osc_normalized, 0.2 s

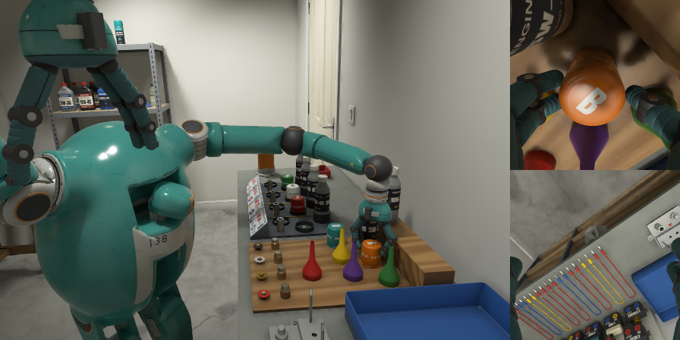R 388 -327 493, 0 0 -100, 0 100 0, 126, tips 0 -75 146, 12 74 147, -12 74 147. L 558 361 66, -1 1 -100, 95 -31 -1, 53, tips 0 36 145, 12 -35 147, -12 -35 147. Base. Camera 724 -546 572, -49 82 -29, 86 50 -4

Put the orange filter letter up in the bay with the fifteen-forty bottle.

[0.000, 0.000, 0.000, 0.000, 0.000, 0.000, -1.00, 0.000, 0.000, 0.000, 0.000, 0.000, 0.000, 0.000, 0.000, 0.000, 0.000, 0.000, 0.000, 0.000, 0.000, 0.000, 0.46, 0.000, -0.020, 0.001, 0.000, -0.007, -0.002, 0.000, 0.013, 0.000, 0.000, 0.000, 0.000]
